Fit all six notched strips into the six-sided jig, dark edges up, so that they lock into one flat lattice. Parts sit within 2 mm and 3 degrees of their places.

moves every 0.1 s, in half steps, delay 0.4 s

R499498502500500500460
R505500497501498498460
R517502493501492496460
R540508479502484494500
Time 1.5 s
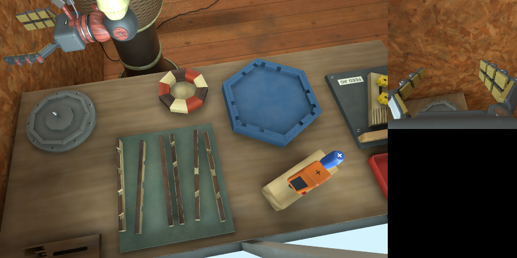C566 R384610360401507488489509599132e445503391

R567516467503474490460
R590524453504464487460
R608530442507456483460
R617532436510454482460
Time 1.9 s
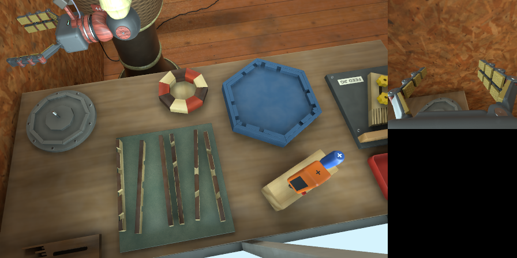C566 R389611358402509483484509598120e448503392

R619532435512452483460
R619532435512452483460
R621532435514450483460
R621532435516450484460
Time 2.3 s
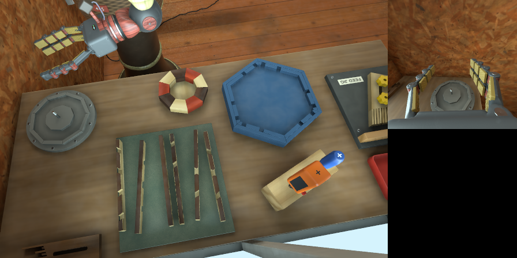C566 R411618346412520457457507590084e459502398

R623532436517450486466
R623532436518452489500
R622532438518450489500
R620530437518450491500
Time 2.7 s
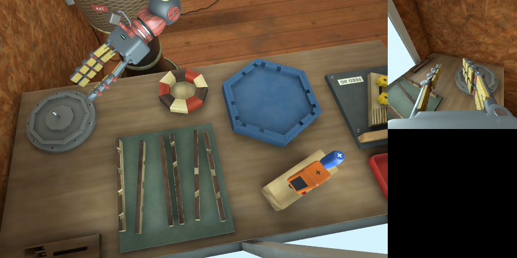C566 R436625332435534433430505571047e465501402

R618530437519450493500
R620530437521450494500
R620532437520450496500
R618530439520450498500
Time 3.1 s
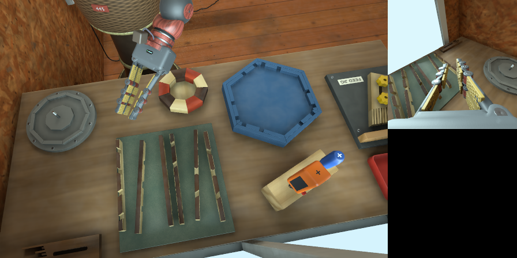C566 R463633319463547420410503544022e468501403

R615532442519452500500
R600526448517458499500
R580522458515464500500
R553514473510476501500
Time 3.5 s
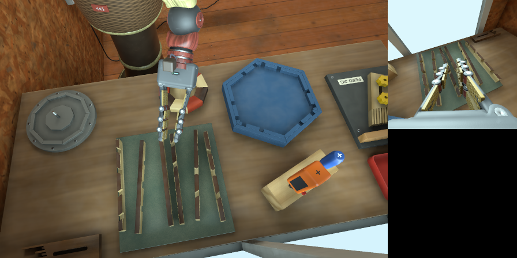C566 R488641305491559420401500511022e468505399

R525508487504486499500
R508502496
R498496499501498498500
hold
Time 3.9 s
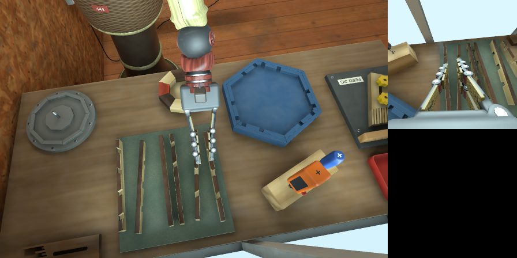C566 R508647296510568427401499486022e469511395

R497496501
hold
R492500504500502500500
R485502508500504500500
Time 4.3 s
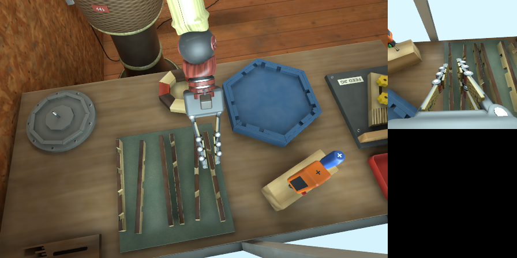C566 R508647295512568428401500484022e468512394

R470508516500510500500
R456514520500516500500
R456516520500518500500
R468512515500514500500
R482506511500508500500
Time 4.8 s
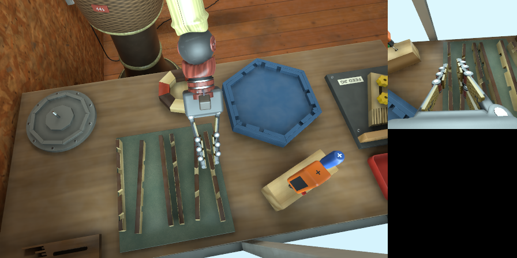C566 R505649297509568428401500487022e468512394

hold
R495496503
hold
hold
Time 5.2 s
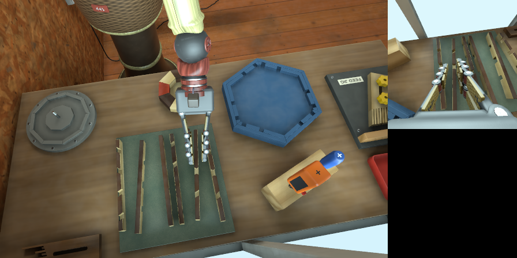C566 R499652299502569427400500497022e468513394

hold
hold
R497492503
R496490505
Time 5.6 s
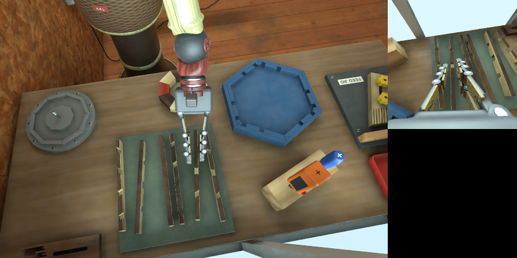C566 R498652299502569427400500497022e468513394

hold
hold
hold
R508498500500496500500
R519496500500492500500
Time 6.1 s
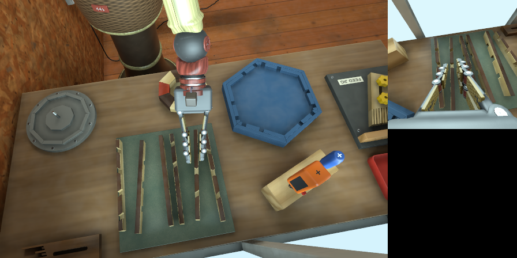C566 R498651300502569427400500497022e468513394

R536496499500486500500
R545496497501482498500
R540498498501482498500
R525496500500488500500
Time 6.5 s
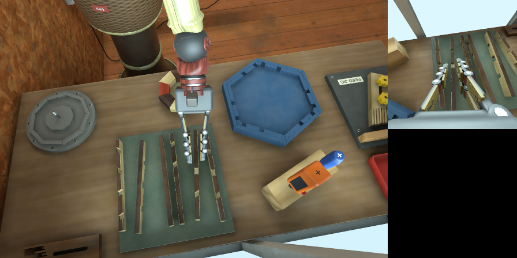C566 R501652299505569427400500494022e468513394

R510496501500494500500
hold
hold
hold
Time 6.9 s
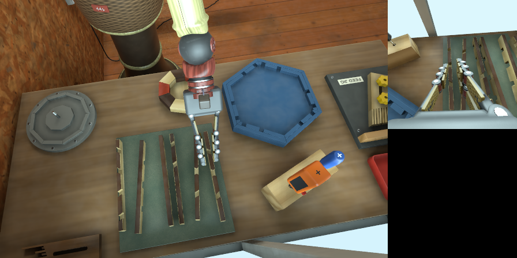C566 R509652298512569429401500483022e469515394

R501510503
R501526503
R501536504
R499532502
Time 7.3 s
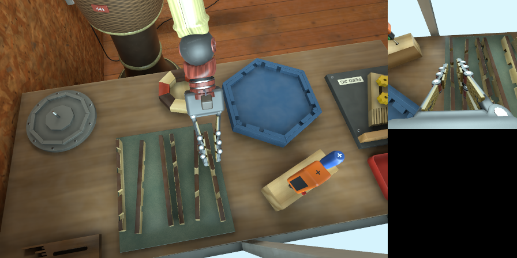C566 R509652298513569429401500483022e469515394

R497526501
R497522503
R497514503
R499508504
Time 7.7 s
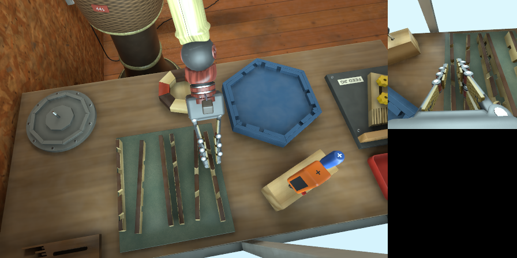C566 R510660298513569429401500483022e471521393

hold
R499498504
R497496503500500500478
hold
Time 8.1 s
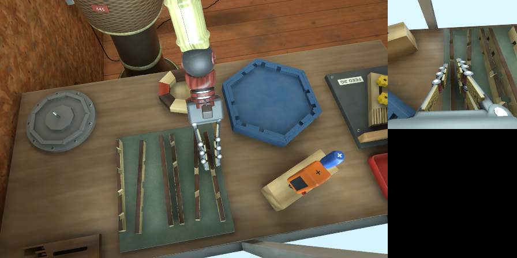C566 R510663298513569429401500483022e471524392

hold
hold
hold
hold
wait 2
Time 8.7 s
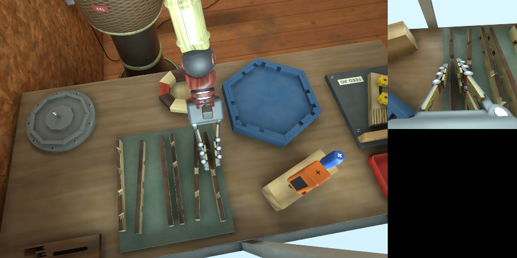C566 R510663298513569429401500483021e471524392

hold
hold
hold
hold
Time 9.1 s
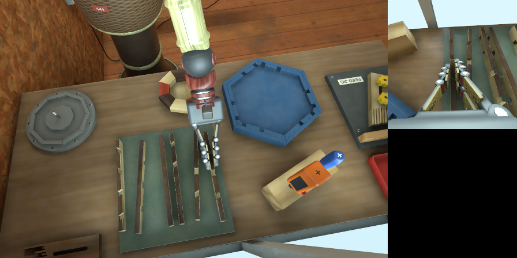C566 R510663298513569429401500483011e471524392

R497486501
R499474504
R501452504
R505436512
R517428526498506499500
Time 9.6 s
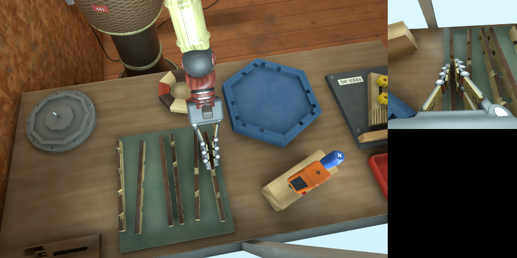C566 R510663298513569429401500483011e471524392

R534436544500512500500
R556456568499516502500
R572474585500520500500
R579490596500524500500
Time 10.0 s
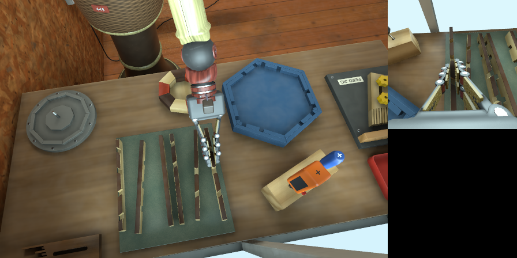C566 R511652301512569428401501484011e471514396

R581496601500524500500
R581500603500524500500
R581498603500524500500
R581500603500524500500
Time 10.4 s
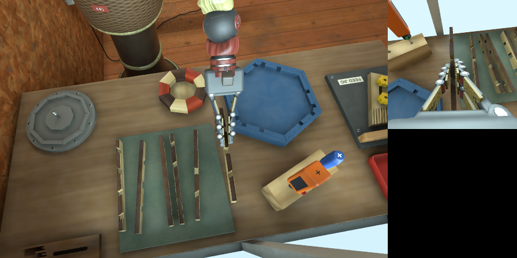C566 R523646314504569427400501496011e484509407

R583504604500524500500
R580510599500524500500
R574514592500522500500
R558514575500516500500
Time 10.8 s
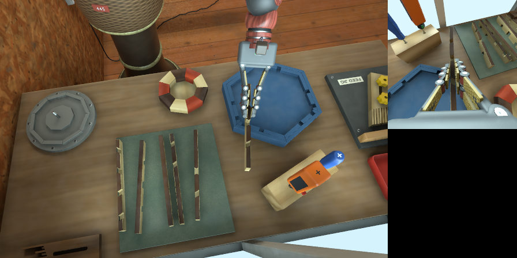C566 R542646337489569428401500515011e499512421

R543510556501512498500
R523506532501508498500
R510502516
hold
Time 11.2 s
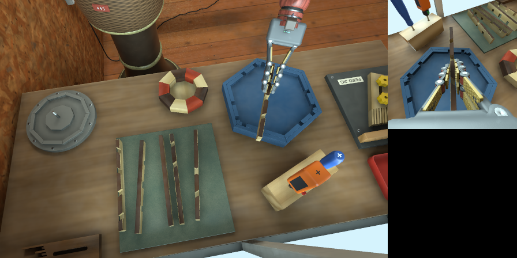C566 R557649355478569431404500529011e511521433

hold
hold
R499498502
R501502503499500502500
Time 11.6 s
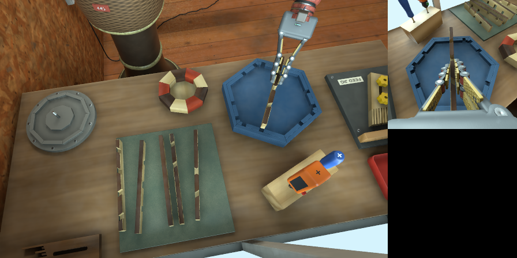C566 R562650361475569432406500534011e513524435

R499506502
R499508502
R497508501
R497506501
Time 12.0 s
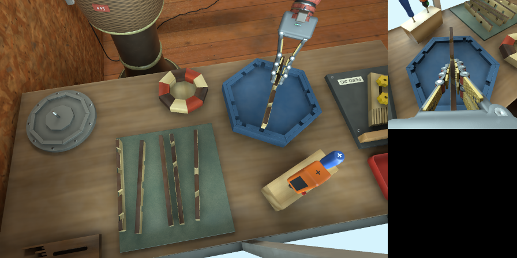C566 R562651360475569432406500534011e514525435

R497506503
R497508503
R497508503
R499508502
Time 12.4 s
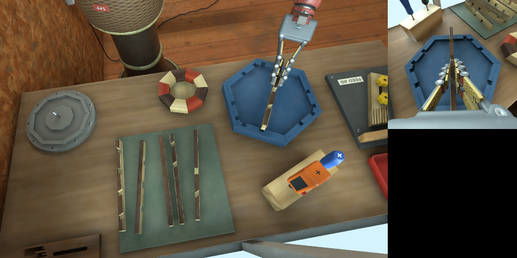C566 R562654360475569432406499534011e514527435

R499506502
R497506501
R497506501
R497508503
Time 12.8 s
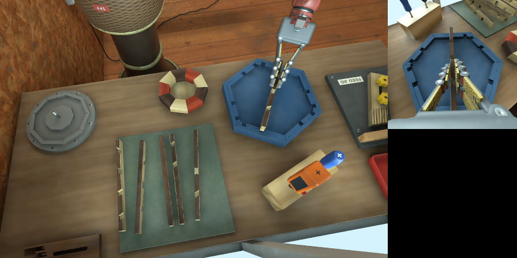C566 R562656360475569432406499534011e515529435

R497508503
R497508501
R497504501500500500500
hold
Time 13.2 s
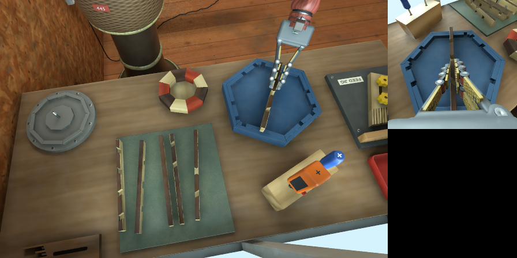C566 R562658360475569432406499534011e515531435

hold
R497496501
hold
hold
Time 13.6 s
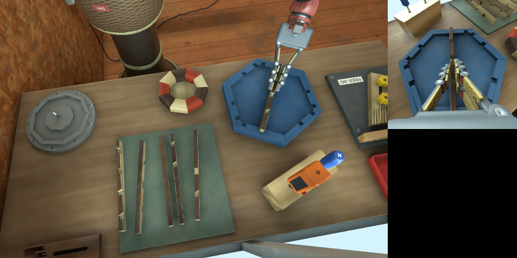C566 R562660360475569432406499534011e515533435

hold
R497496503
hold
hold
hold
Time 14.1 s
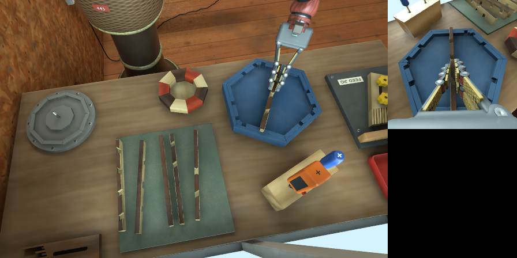C566 R562660360475569432406499534011e515533435

R497496501500500500510
R497496501500500500507
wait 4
R499492504
R499486504503500499500
R497476503505500497500
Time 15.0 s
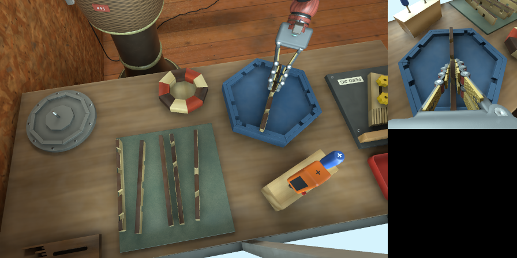C566 R562660360475569432406499534018e515532435

R494456500508500496500
R485442495509500497504
R468442482514496496500
R445458468516494495500
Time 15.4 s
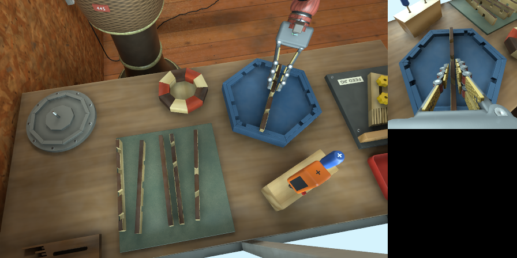C566 R562657360475571434406499534018e514530434

R418476449519490493500
R400490439521488494500
R387498433523488495500
R386496430520486496500
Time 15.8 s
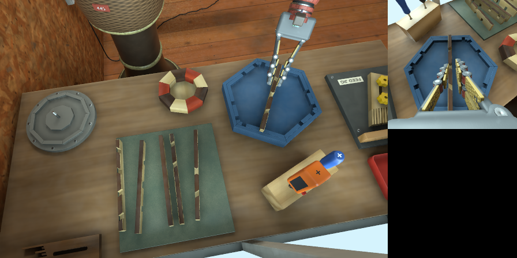C566 R556648357479577439405499531018e507515430

R384496430518486497500
R385496432516486497500
R385496432511486497500
R383496432507486498500
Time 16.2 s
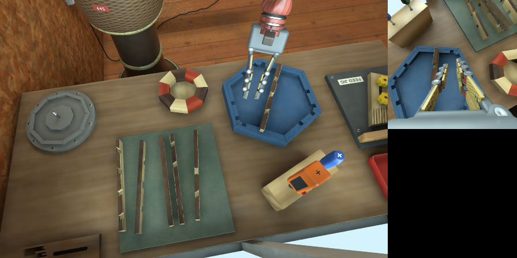C566 R531647340489587451402499521022e492504417

R384496430504486499500
R384496430500486500500
R384498430496486501500
R384496430493486502500
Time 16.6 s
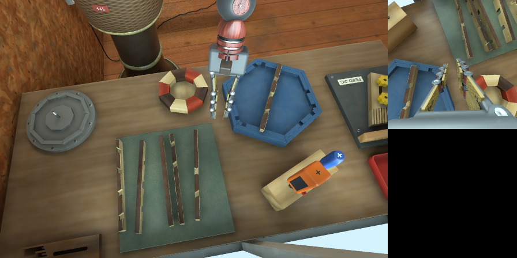C566 R510647327495590457401500511022e475499404

R386494429489488501500
R386498430487488500500
R385504432485486500500
R386506430485486500500
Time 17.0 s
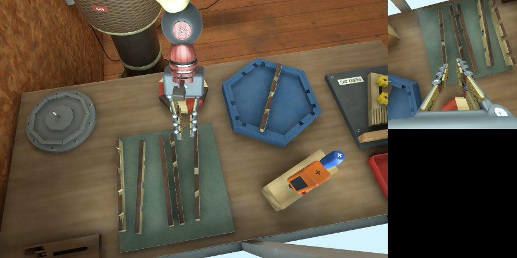C566 R486647311500590456400500501022e458498395

R389510434485486500500
R400514439486488498500
R420516454486492498500
R443512467488494498500
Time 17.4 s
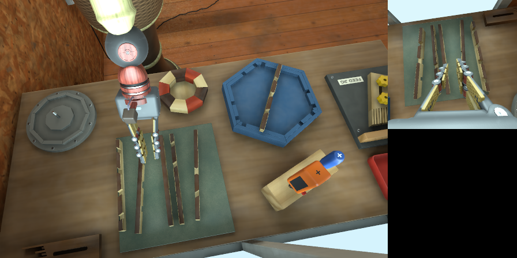C566 R459649293506585448401500489022e440505391

R470506482492496500500
R489500494494498500500
hold
hold
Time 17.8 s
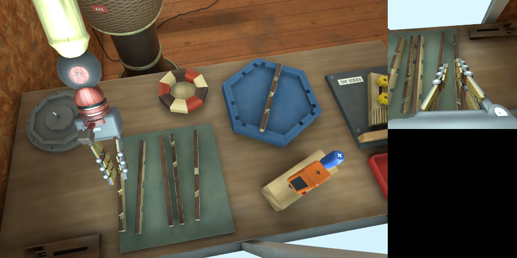C566 R444653284511581442401501483022e427519395

hold
R497498501
hold
R499500502
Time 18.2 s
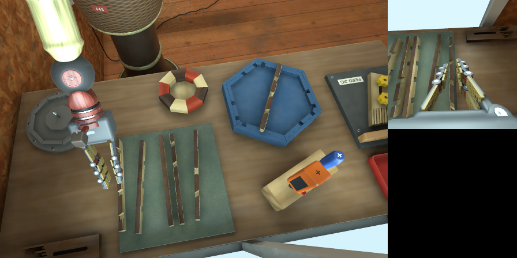C566 R444653283511580440402500482022e426522397

R503508503
R507520504498500499500
R505526504
R501528503
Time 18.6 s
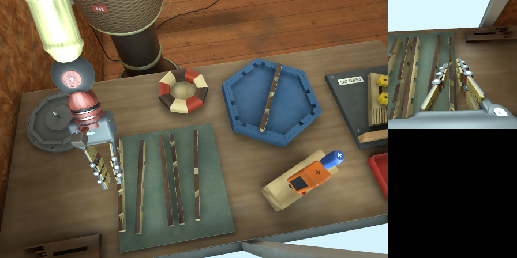C566 R444654283511580440402500482022e426522397

R497526501
R496524505
R497512503
R499508504
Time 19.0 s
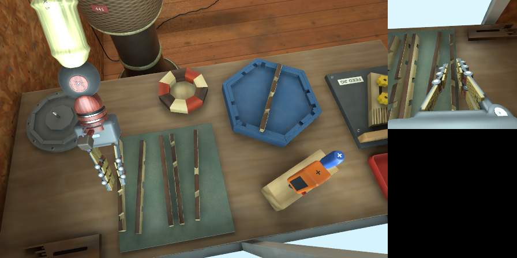C566 R445660283511579440402500482022e426529397

hold
hold
hold
R499494504500500500478
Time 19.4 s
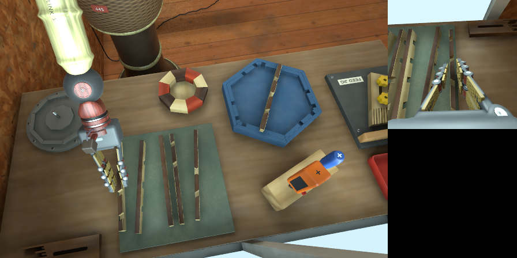C566 R445663283511579440402500482022e426533397

hold
hold
hold
hold
